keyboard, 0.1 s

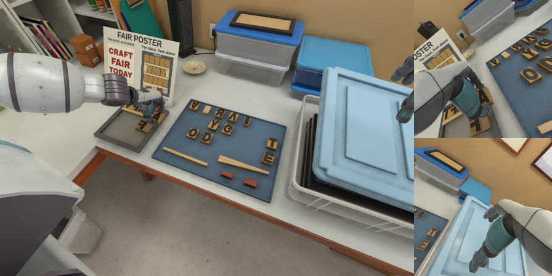R 421 267 321, 0 100 0, 50 0 87, 119, tips 21 -14 152, 30 130 154, 6 130 155. L -215 596 569, 1 100 2, -40 3 -92, 28, tips 22 -24 153, 22 -90 154, 9 -56 78. Camera 1465, 0 80 60, 100 0 0

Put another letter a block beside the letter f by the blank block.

L> a25 w3 x15
